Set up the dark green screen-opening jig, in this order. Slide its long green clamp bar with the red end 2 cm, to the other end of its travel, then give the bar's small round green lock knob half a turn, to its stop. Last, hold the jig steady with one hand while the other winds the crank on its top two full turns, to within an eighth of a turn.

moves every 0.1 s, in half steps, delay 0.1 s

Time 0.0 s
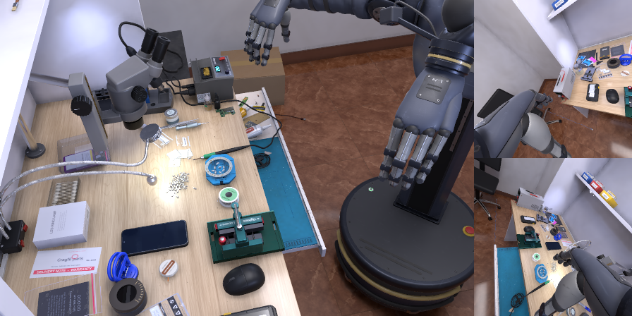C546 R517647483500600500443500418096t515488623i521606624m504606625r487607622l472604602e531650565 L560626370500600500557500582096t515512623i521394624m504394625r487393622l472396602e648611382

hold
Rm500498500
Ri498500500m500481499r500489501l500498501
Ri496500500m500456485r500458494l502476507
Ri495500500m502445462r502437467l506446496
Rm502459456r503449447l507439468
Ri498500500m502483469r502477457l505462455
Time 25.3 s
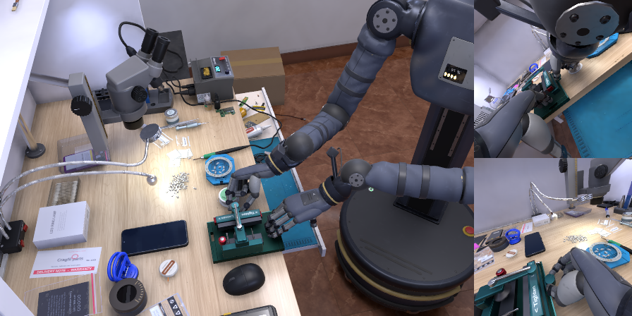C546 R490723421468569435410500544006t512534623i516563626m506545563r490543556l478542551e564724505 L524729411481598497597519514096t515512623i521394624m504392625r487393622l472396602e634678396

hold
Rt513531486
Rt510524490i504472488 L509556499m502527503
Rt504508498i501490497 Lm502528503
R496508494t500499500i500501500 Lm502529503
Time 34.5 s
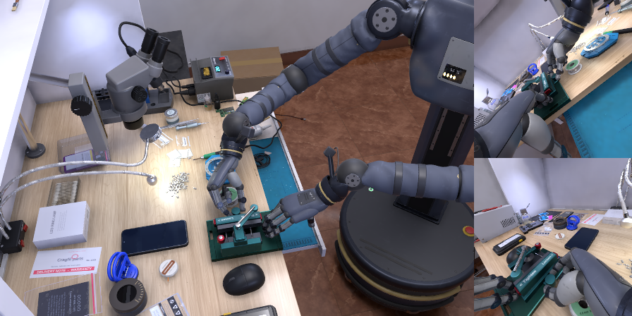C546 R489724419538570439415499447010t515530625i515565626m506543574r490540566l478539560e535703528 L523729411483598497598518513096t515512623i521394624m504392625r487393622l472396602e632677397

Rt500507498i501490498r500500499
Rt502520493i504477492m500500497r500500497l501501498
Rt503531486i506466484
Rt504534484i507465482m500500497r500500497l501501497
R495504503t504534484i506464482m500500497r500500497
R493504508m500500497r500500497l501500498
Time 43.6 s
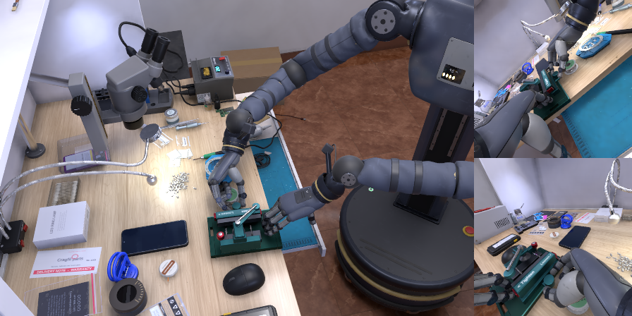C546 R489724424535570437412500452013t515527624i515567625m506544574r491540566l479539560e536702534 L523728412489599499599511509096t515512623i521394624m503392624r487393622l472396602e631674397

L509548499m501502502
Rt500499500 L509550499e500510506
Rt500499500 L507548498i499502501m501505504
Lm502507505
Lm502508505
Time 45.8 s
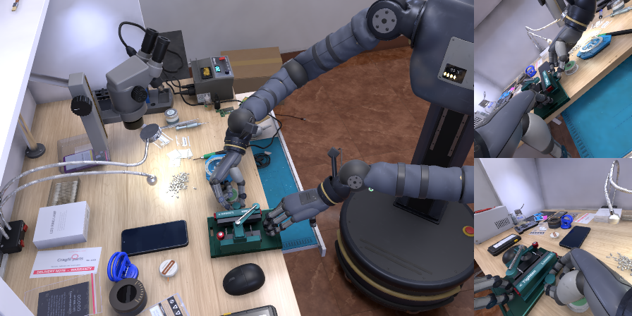C546 R490724424532570436411499455006t515532624i516563625m506544571r491540563l479539557e536703534 L524729412482598498598518509096t515512623i521396625m504391624r487393622l472396602e633676395

R496506499501526498500m500500497l500500498 Li500498499m502519504
R496506499500530500500i505467484m500500497r500500497l500500498
R496506499500530500500 Li500497499m502520504
R494508498500530500500i505466483m500500497r500501497l500501498
R494508500500532500500 Li500497499m502521504
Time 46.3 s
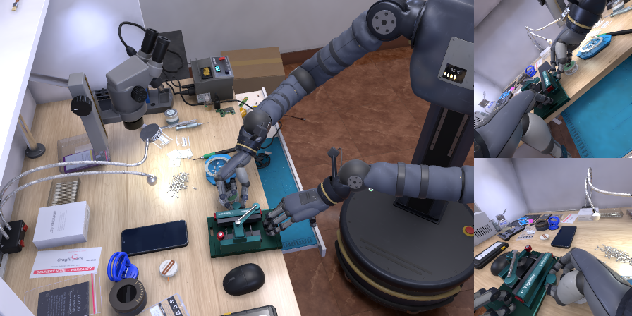C546 R490724423515569430402500479005t513534623i517564625m506544566r490540559l479540553e544711531 L524729412482598498598518509096t515512623i521395625m504391624r487393622l472396602e633676396

R493506502500532500500t508532485m500500497l500501498e533532477 Li500497499
R494508500500530500500 Lm502522504
R494508500500530500500i505467483m500501498r500501499 Lm502523504
R494506500502532501500 Li500501500
R494506500502532501500 Lm502524504
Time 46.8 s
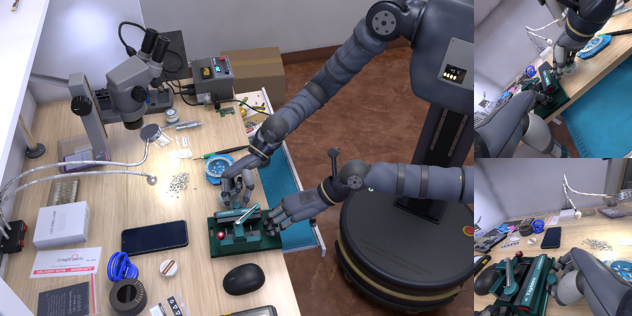C546 R491724423495569428400500506005t512534623i516564625m506545563r490542557l478541552e554719523 L524729412482598498598518509096t515512623i521393624m504391624r487393622l472396602e633676396

R493508502500532500500t511531485r499501499l500501499
R495508503500532500500 Lm502524504
R496506501503532499500 Lm502525504
R496506501503532499500
R496506501500532500500e524508460 Lm502525504
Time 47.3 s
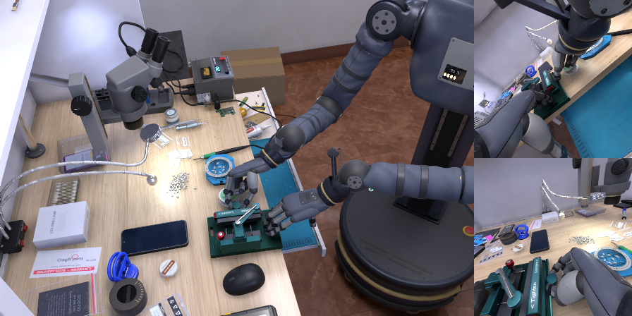C546 R491724423475569432406500534005t512534623i516563625m506545563r489542556l478542551e563724512 L524729412482598498598518509096t515512623i521394624m504392625r487393622l472396602e633676395

R496506501500526500500 Lm502526504
R495506503503516499500t513531486r500501500
hold
Lm502526504
Lm502527504
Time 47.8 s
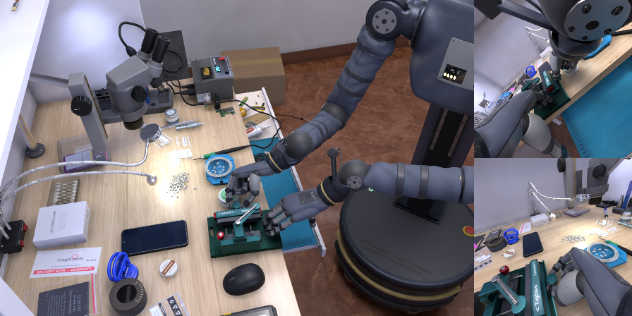C546 R491724423468569435410500544005t511534623i516564625m506545563r490543556l478542551e565724507 L524729412482598498598518509096t515512623i521394624m504392625r487393622l472396602e633676395

R492508504500498500500t508518494i502480493
R492508504500490500500t501502500i500498500
R491506503502484501500t500499500i500501500 Lm502527503
R491508503502482501500t500498500i500502500 Lm502528503
R491508501501484498500t499499499i500503499
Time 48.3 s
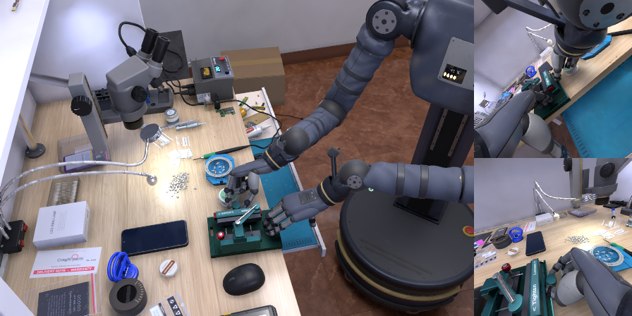C546 R490724424475569432406499534010t512530624i516566626m506545563r490543556l478542551e562723512 L524729412482598498598518509096t515512623i521394624m504392625r487393622l472396602e633676396

R492506499501488498500t499500499i500502500
R494506500501490498500i501500500
R494506498500492500500i500499500
R494508498500488500500t499502499 Lm502528503
R492508499503476499500t500503499
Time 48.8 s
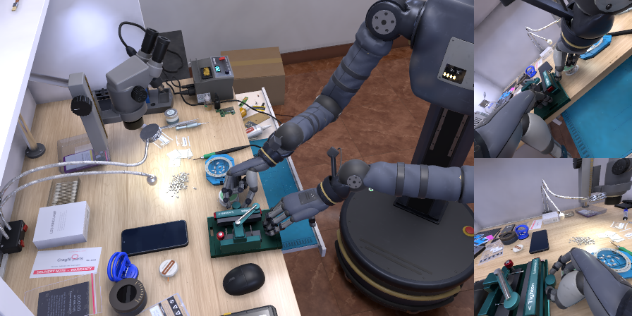C546 R490724424482569430403500525012t511529623i516566625m506545563r490543556l478542551e560722516 L524729412482598498598518509096t515512623i521394624m504392625r487393622l472396602e633676395

R489506501503468499500e461476548 Lm502529502
R489506501500466500500e458472549
R490506499500466500500e460470546
R490504499501466498500
R490504499501466498500
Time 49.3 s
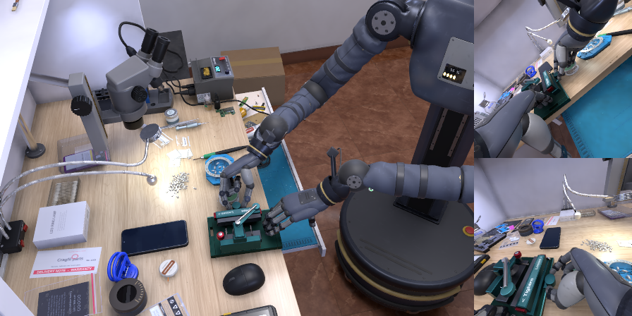C546 R490724424504570428400500494012t511529623i516566625m506545563r490543556l478542551e549715528 L523729412482598498598518509096t515512623i521394624m504393625r487393622l472396602e633676396

R491506497501464498500t499503499
R491506497500464500500
R489504496500466500500t500504499
R491504497501466498500
R489506494501466498500
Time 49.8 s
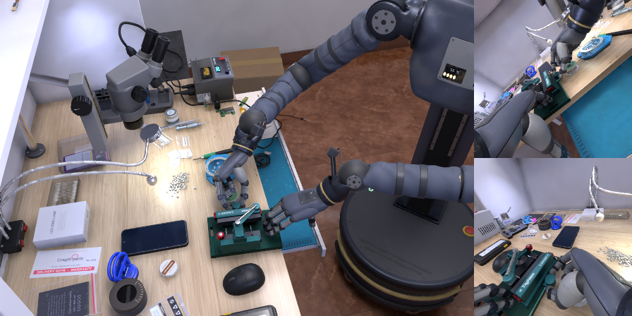C546 R490724424527570434408500462011t510530622i516566625m506545563r490543556l478542551e537703535 L523729412482598498598518509096t515512623i521394624m504393625r487393622l472396602e633676396

R489504494498472499500t501504499
Rt500505499
Rt504501501i499498500m500499511r500497510l501497509
Rt505503500i500494498m500499509r500497508l501497507
Rt504504500i500493498m500500503r500499503l501499503 Lm503529502
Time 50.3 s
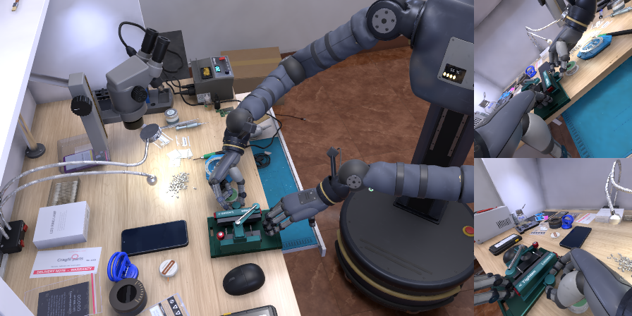C546 R489724424535569437413499451010t513529623i516564625m506543571r490540563l479539557e534700535 L523729412482598498598518509096t515512623i521394624m504393625r487393622l472396602e633676396

R495504496t502497501i499503500m500500502r500500502l500500502
R496504499t502497501i499505501m500500502
Rm500500502
Ri500502501m500500502r500500502
Ri500500501m500500502l501500501
Rt500501500i500499500 Lm502528503
hold
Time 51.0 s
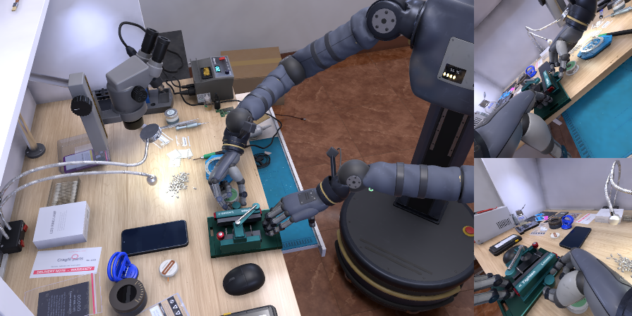C546 R489724424535569437413499451014t516527624i515567626m507544574r490540566l479539560e534700535 L523729411482598498598518509096t515512623i521394624m504393625r487393622l472396602e633676396

hold
hold
hold
R494504500
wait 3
Rt499505500i500495500
hold
Ri500494500 Lm502529502
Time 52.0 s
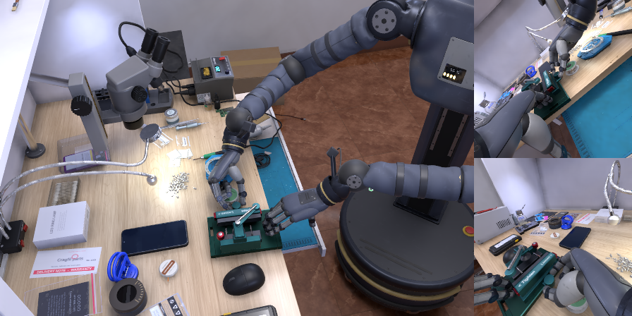C546 R489723424535569437413499451011t515529625i515565626m507544574r490540566l479539560e534700535 L523729411482598498598518509096t515512623i521394624m504393625r487393622l472396602e633676396

Rt501505499i501494499
Rt502519493i503481493m500500498r500500498l500500498
Rt504531487i506470486m500500497r500500497l500500497
R497506497503502499500t504536483i507466482m500500497
R497506497501510498500i507466482m500500497r500500497l501500497
R498506499500518500500m500500497r500500497
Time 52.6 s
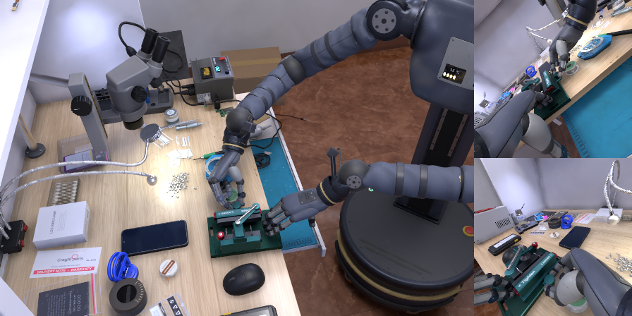C546 R489724424533569436411500453007t515531624i515562625m507544571r490540563l479539557e535700535 L523729411482598498598518509096t515512623i521394624m504393625r487393622l472396602e633676396

R500506500500526500500m500500497l501501498
R501506498500530500500m500500497r500500497l500501498
R499508497500530500500e528532492
R498508499501530498500t507533485m500500497r500501497l500500498
R499508497501530498500
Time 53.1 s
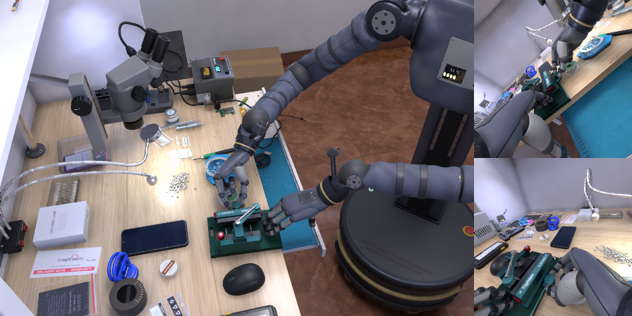C546 R490723425516569430402500478006t513533623i516563626m507544567r490540559l479540553e541708534 L523729412482598498598518509096t515512623i521394624m504393625r487393622l472396602e633676396

R499508496502532501500t508533485m500500497r500501498l500501498 Lm502528503
R499508496502532501500
R497508495500530500500
R497510495500530500500t511532486i507465482m500501499r500501499l500501499
R498510493500532500500
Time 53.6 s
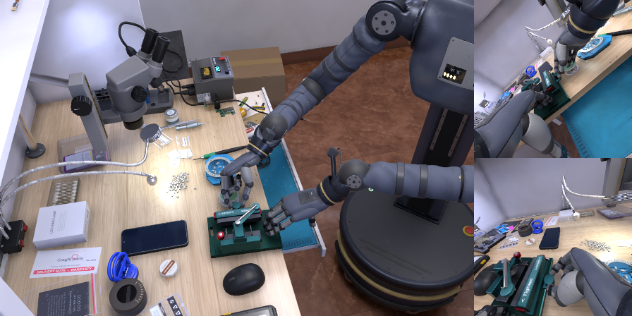C546 R490723425496569428400500506005t511533623i516562626m507544563r490541557l478541551e552717526 L523729412482598498598518509096t515512623i521394624m504393625r487393622l472396602e633676396

R498510493502532501500 Lm502529502
R498510493502532501500r499501499
R498510493501532498500
R496510492501532498500e525512456
R496510492502530501500t512532485r500501500
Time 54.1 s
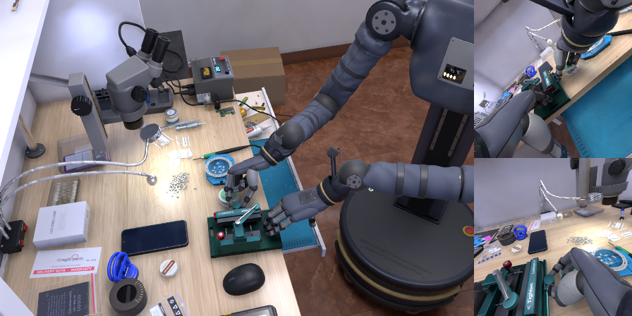C546 R491723425475569432406500535006t511533623i515562625m507545563r490543556l478542551e560722515 L523729412482598498598518509096t515512623i521394624m504393625r487393622l472396602e633676396

R496510492502524501500
R494510494503514499500
Lm502530502
Rt513533485
hold
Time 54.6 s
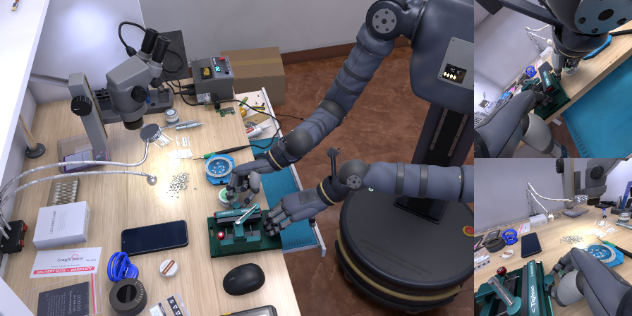C546 R491723425468569436411500545006t511533623i515562625m507545563r490543556l478542551e563723510 L523729412482598498598518509096t515512623i521394624m504393625r487393622l472396602e633676396

R491510495500498500500t508519494i504480493
R491508495500488500500t500502500i500498500
R489508494500482500500t499499500i499501500
R489508494502480501500t499498500i498502500
R491510495503482499500t500497499i499503499
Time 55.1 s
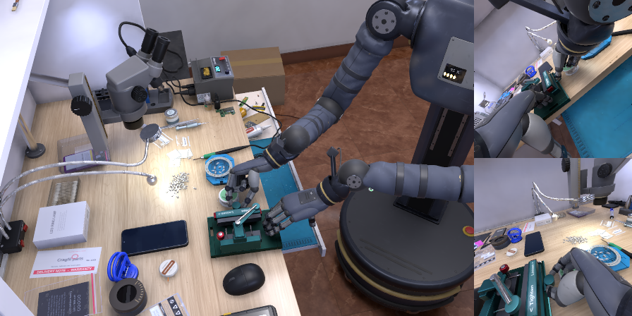C546 R490723425475569432406499535010t510530624i515564626m507545563r490543556l478542551e560722514 L523729412482598498598518509096t515512623i521394624m504393625r487393622l472396602e633676396

R493508496501486498500i500503499
R492506497500490500500i500502500
R494504498500492500500t501499500
R494506498501488498500
R492506497501478498500m500500501r500499501l500500501
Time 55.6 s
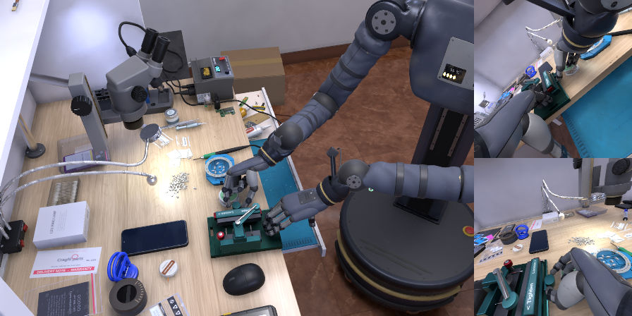C546 R490724424483569430403500524014t511528623i515567626m507545563r490543556l478542551e558721519 L523729412482598498598518508096t515512623i521394624m504393625r487393622l472396602e633676396

R490506499500470500500t502500501m500499505r500498503l500498504
R489506501500466500500t503499501m500499506r500497505l500499503e458472549 Lm503529502
R492506499501466498500m500499503r500499506l500499504e455466546
R492504497501466498500m500500502
R492504497500466500500m499500502r500500504l500500503
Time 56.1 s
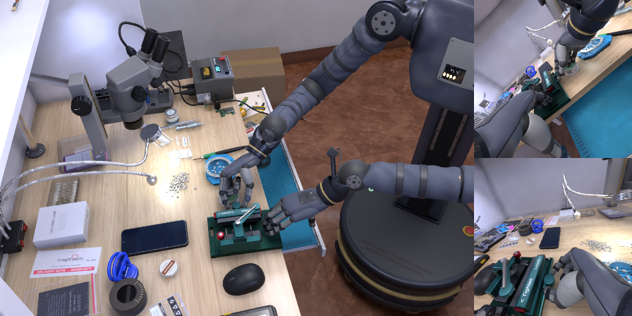C546 R490724424505569428400500493014t514527624i515567626m507544568r490541562l478540556e547713530 L523729411482598498598518509096t515512623i521394624m504393625r487393622l472396602e633676396

R492506497500466500500r500500502l501500502
R491504497500466500500m500500502r500500502
R491504497501468498500t501500501m500500502r500500502l501500501 Lm502529502
R492504497501468498500m500500502
R493504496501466498500t501500500m500500502l500499501
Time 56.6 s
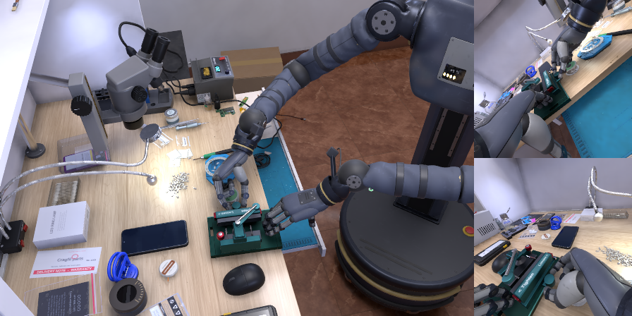C546 R490724424527570433407500462014t515526625i515567626m506543571r490541566l479540558e536702536 L523729411482598498598518509096t515512623i521394624m504393625r487393622l472396602e633676396

R491504495500474500500m500500502
R493504496500488500500m500500502
R497506497501496498500m500500502l501500501
Rl501500501
hold
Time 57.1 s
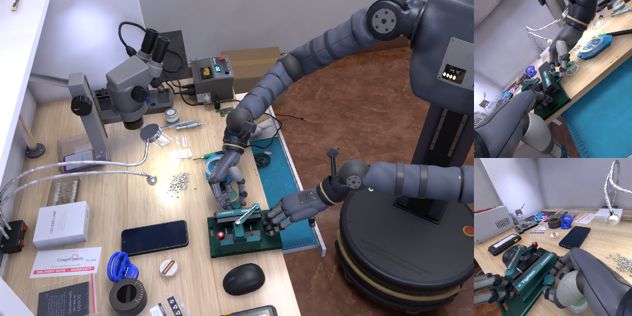C546 R489724424535570437413500451014t515527624i515567626m507543574r490541566l479539559e533698536 L523729411482598498598518509096t515512623i521394624m504393625r487393622l472396602e633676396

hold
hold
R499504496
Lm502528503
R497506497
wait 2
Rt500504500i501493499
hold
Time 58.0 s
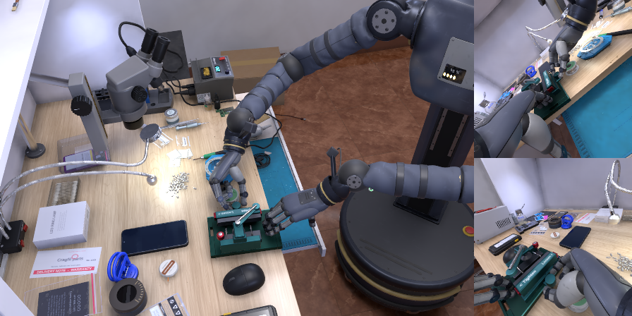C546 R490724424535570437413500451013t515527624i515566626m507543574r490541566l479539559e533698536 L523729411482598498598518509096t515512623i521394624m504393625r487393622l472396602e633676396

Rt500504500i500494500
Rt500501500i499500500
Rt501511497i502488496m500500499r500500499l500500499
Rt502524491i504475489m500500497r500500497l500500497
Rt504534484i507465482
Rt504533485i507466483m500500497r500500497l501500497
R496506499500504500500i507466483m500500497r500500497l501501498
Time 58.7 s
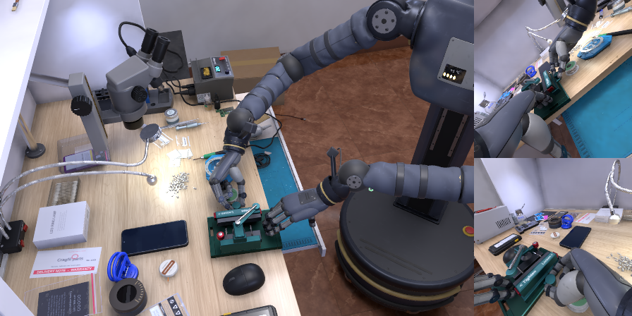C546 R490724424535570437413500451006t515532624i515562625m507543571r490540563l479540556e533698536 L523729411482598498598518509096t515512623i521394624m504393625r487393622l472396602e633676396

R496506499500512500500m500500497l501501498
R498506499501518498500m500500497r500500497l500500498e510508508
R498506499501524498500
R498506499500528500500m500500497r500501497l500500498
R498506499500530500500
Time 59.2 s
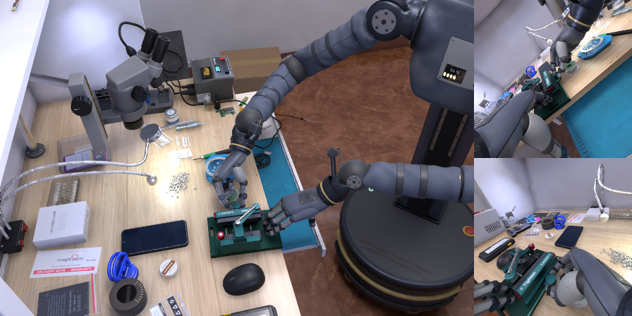C546 R490724424523569432405500468006t513533623i516563626m507544567r490540559l479540553e537702536 L523729411482598498598518509096t515512623i521394624m504393625r487393622l472396602e633676396

R498506499500530500500m500500497r500501497l500501498
R496506501500530500500t507528488i506467484m500501497
R496506501502532501500i506466484r500501498 Lm501529502
R497506503502532501500t508530487i506465482l500501499
R497506503500530500500m500501499r499501499
